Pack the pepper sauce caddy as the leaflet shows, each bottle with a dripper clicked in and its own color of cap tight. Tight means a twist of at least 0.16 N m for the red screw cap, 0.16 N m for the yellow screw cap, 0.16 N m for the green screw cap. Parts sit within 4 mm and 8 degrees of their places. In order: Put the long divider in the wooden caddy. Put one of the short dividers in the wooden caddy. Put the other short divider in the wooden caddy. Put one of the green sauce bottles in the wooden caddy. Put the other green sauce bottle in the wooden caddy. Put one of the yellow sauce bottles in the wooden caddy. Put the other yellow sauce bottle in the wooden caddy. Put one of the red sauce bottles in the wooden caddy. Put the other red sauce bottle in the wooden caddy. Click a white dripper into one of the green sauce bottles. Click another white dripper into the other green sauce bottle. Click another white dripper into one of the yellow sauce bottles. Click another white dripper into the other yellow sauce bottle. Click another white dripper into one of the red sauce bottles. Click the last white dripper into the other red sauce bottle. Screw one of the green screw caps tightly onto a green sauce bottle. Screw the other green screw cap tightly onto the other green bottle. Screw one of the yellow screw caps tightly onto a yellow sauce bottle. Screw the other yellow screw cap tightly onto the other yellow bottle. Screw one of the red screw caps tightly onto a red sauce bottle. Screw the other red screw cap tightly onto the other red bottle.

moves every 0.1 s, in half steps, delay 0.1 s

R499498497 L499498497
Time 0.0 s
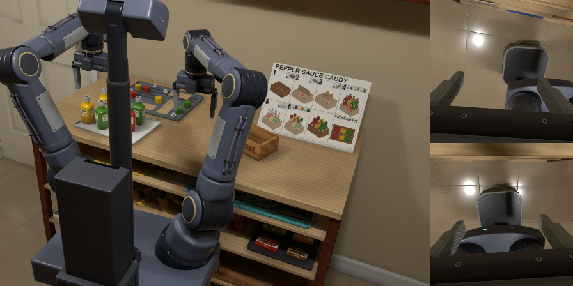C530 R495665579500600500595500470110e525610507 L414660595500600500595500470110e383612524

R499494497 L501494498
R499482497e500482500 L501482498e500482500
R502464496e501464498 L502464496e500464500
R502450496e501454498 L500448496e500454500
R502444496e500456500 L500444496e500456500
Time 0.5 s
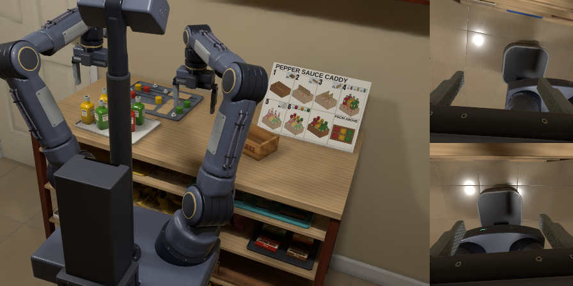C530 R495660579500600500595500470110e525607507 L414654595500600500595500470110e383609524

R499450497e499458502 L501450498e499458502
R499454497e500456500 L501454498e500456500
R499458497e500456500 L501458498e500456500
R501458498e500456500 L499458497e501456498
R501464498e500456500 L502464496e499456497
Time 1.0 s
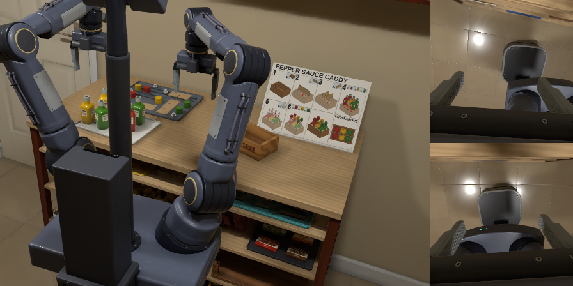C530 R495648579500600500596500470110e525595507 L414642596500600500595500470110e383598524

R502480496e501468498 L500478496e499468497
R500492496
L499498497
hold
hold
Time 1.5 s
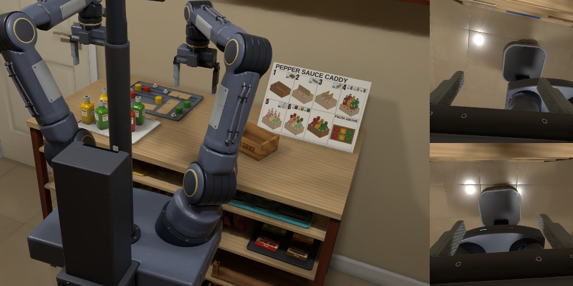C530 R495644579500600500595500470110e525589507 L414639595500600500595500470110e383591524

R509518482 L503510506500514500497
R519540467 L509524518500532500491
R529562452 L512538529500550500500
R533570445 L516546535502560501486
R530564448 L517554541502566501500
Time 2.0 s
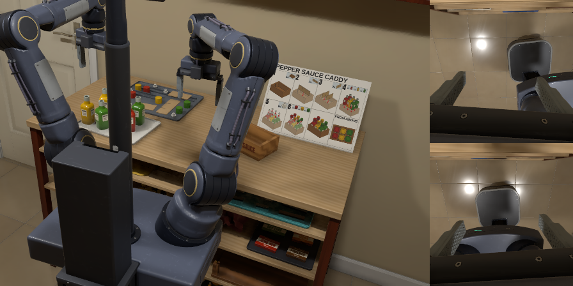C530 R499654572500600500595500470110e528589501 L415644600500600499585499447097e384591528

R521548459 L516556542500568500494
R511524479 L515554544500568500500
R503508490 L515554544502570501495
L516554542502570501500
L517554541500568500494
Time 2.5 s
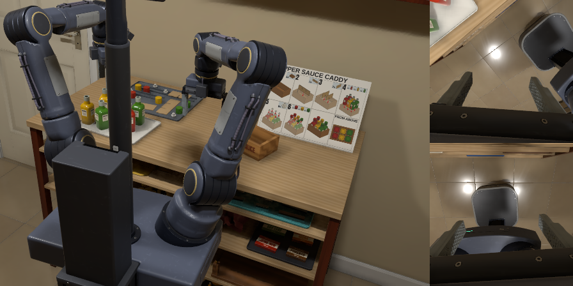C530 R503662565500600500595500470110e532589494 L420659612499600500538500408085e388592540

L516552542501568498500
L518554543503568499494
L518554543502568501500
L516554542500568500495
L518554543500570500500
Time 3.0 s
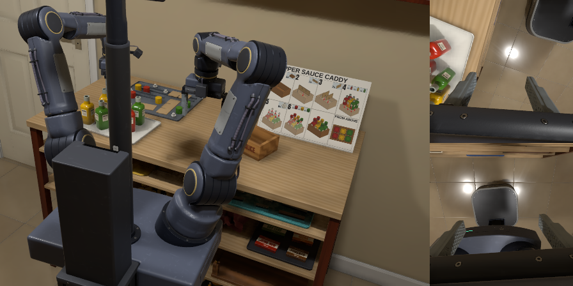C530 R502662565500600500596500470110e532589494 L424674624499600500478500402068e391595553

L517552541503568499496
L519554541503570499500
L518556543500570500500
L521554542500568500500
L519554541500568500500
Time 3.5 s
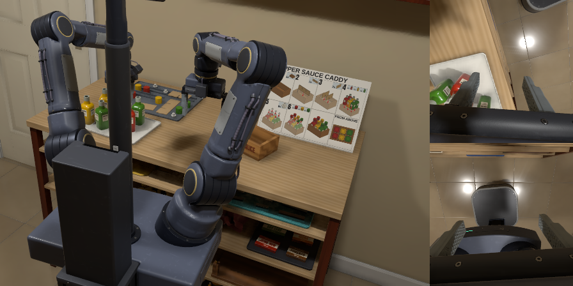C530 R502662565500600500596500470110e532589494 L429688635500600500426499433064e393603568

L519552541503566499500
L518550539502564501500
L513540532500552500500
L511528522500538500500
L505514512501520498500
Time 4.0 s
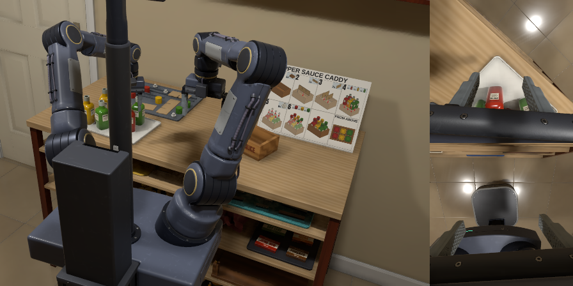C530 R502662565500600500596500470110e532589494 L433701645500600500402500480064e395613581

L502504501503508499500
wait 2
L501498498
hold
R502498496
hold
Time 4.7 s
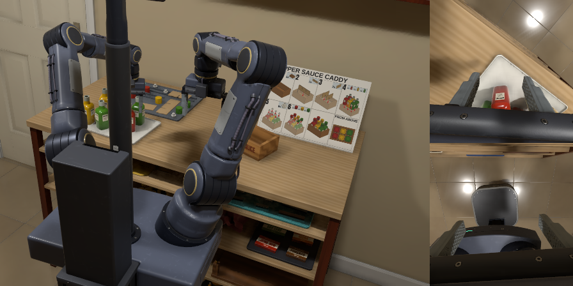C530 R502662565500600500596500470110e532589494 L434702646500600501401500486064e396615583

hold
hold
hold
B501505497
B504513491
B508523483
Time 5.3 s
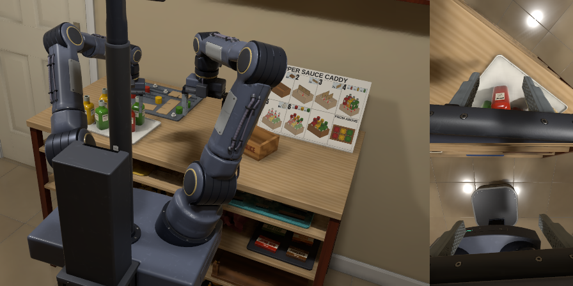C530 R503662565500600500595500470110e532589494 L434702646500600501401500487064e395615583

B511532476
B513541470
B516550465
B519557460
B520560456
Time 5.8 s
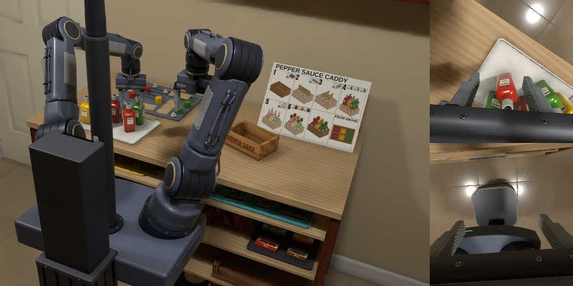C530 R494662572500600500592500462110e516589498 L433702659500600501400500496064e389615600

B522565452
B523566451
B524569450
B524569450
B523567451
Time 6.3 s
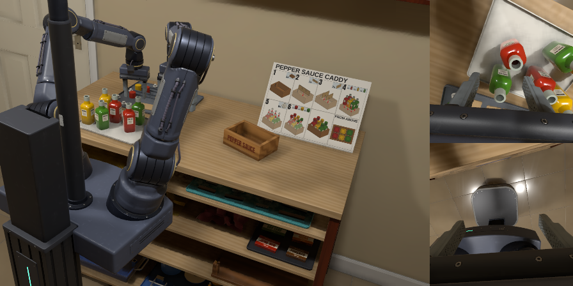C530 R479662586500600500585500447110e489589510 L433702682500600501401500512064e380615631

B521563454
B520560457
B518554462
B515545468
B512537473
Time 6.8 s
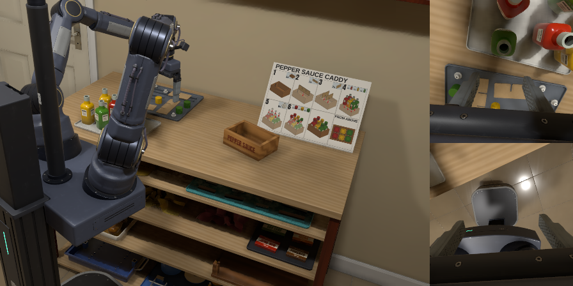C530 R467662603500600500575500434110e465589525 L437702705500600500404500528064e377615663

B509528479
B506519485
B503509493
hold
hold
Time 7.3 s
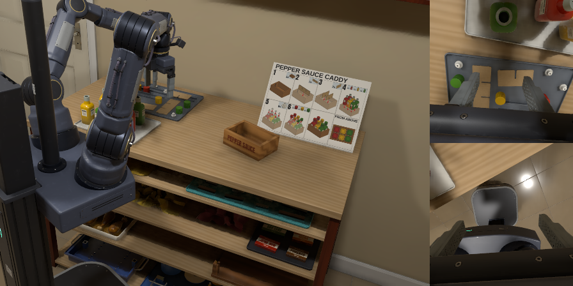C530 R463662610500600500570500429110e456589532 L440702714500600500406500535064e377615675

hold
hold
L517510515
L538522531
L562536550
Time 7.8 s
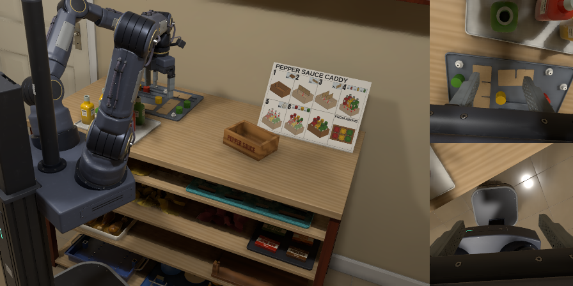C530 R463662609500600500570500429110e456589533 L442703714500600501406500535064e378616676

L574544561
L579552566
L572556560
L545556535
L518552514
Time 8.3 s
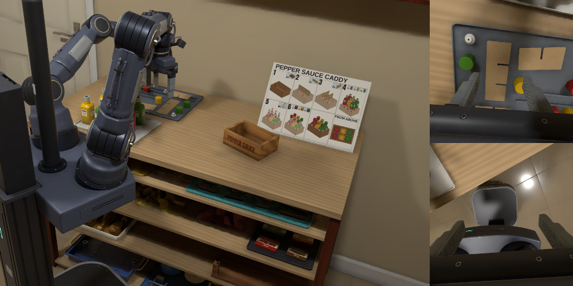C530 R464662610500600500570500429110e456589532 L459715729500600500406500534064e398638683

L501528503
L498510499
hold
hold
hold
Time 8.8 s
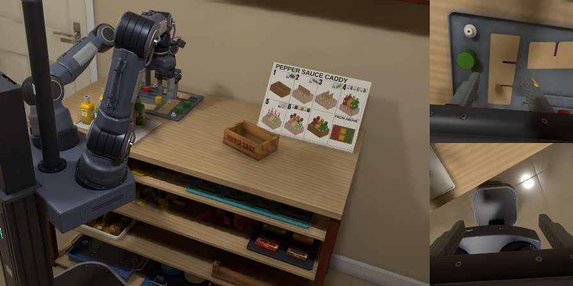C530 R464662609500600500570500429110e456589532 L462722731500600500406500535064e401644684

hold
L497496496
hold
L499496497
hold
L499498497
hold
L496512495
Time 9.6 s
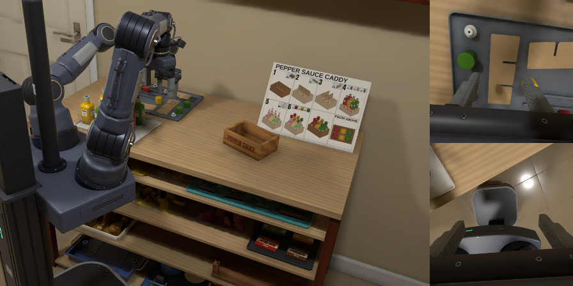C530 R464662609500600500570500429110e456589532 L462722731500600500406500535064e401643684

L493540492
L493562492500502500500
L495564493
L497554494
L497538496
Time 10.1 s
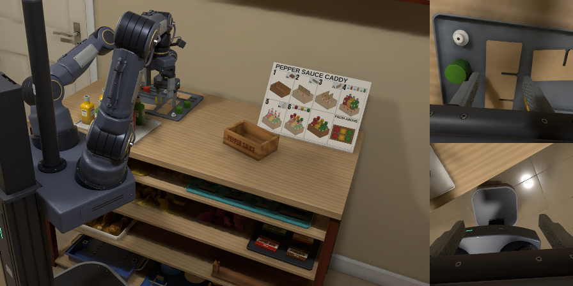C530 R464662609500600500570500429110e456589532 L461734730500600500406500535064e401647685

L499522497
hold
hold
L498498499500500500460
L498498499500500500460
L499498497500500500460
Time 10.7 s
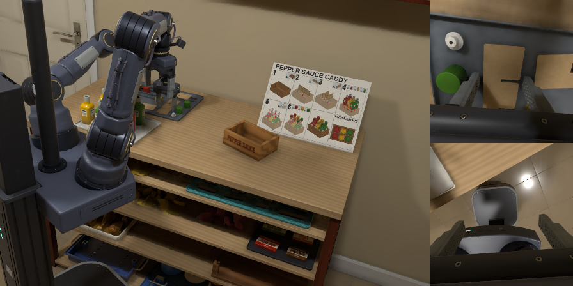C530 R464662609500600500570500429110e456589532 L460738730500600500406500535064e402650686

L499498497
L499498497500500500460
L498498499500500500490
L499498497500500500490
L499498497500500500490
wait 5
R512516520509500509484 L499468497
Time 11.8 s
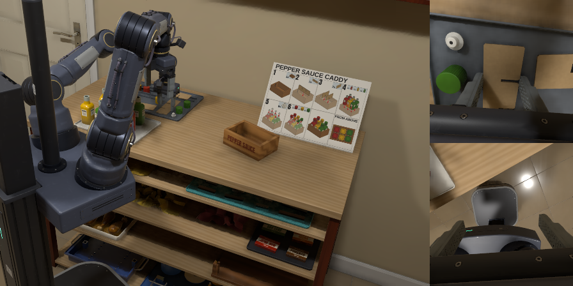C530 R464662609500600500570500429110e456589532 L460738730500600500406500535053e402650686

R525536547518500518460 L500440496500496500500
R541556573528500528460 L505426482502480505500
R548566590536500535460 L509440466501464512500
R556572599541500537460 L512454455501448516500
R560574601541500537460 L513468448500436518500
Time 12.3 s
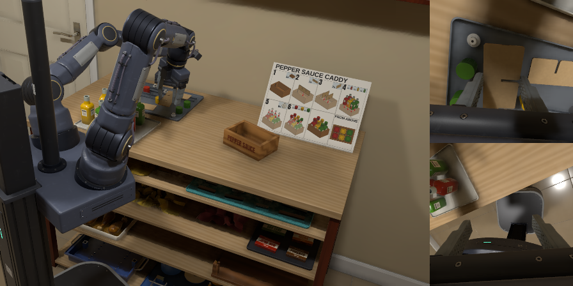C530 R472674626478596520567530432083e461590542 L462725725495600500402495518053e403642683

R559570599541502537460 L515478445499432520500
R557566595540502536463 L516478443499432520500
R548552577532500530500 L515480440494432520500
R534536556525500522500 L514480438491432518500
R517516529 L514478438489434517500
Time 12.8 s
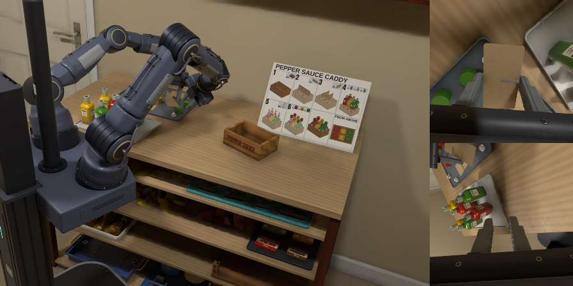C530 R486691649452575546552567447024e482603561 L466720711480598490411478460053e413642676

R504504509507502504500 L515478436487434516500
L515478436487434516500
L517480437486432513500
L519478438484432510500
L519478438481432506500
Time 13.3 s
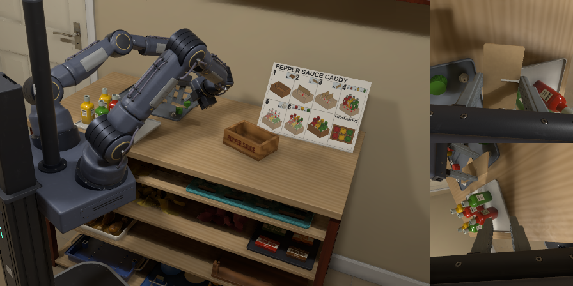C530 R488692651450571550550571450024e487607563 L471714695481592467452462421053e418645673

L521476439479432505500
L522476437480430503500
L522478440479432501500
L524476440479432498500
L525476443479432496500
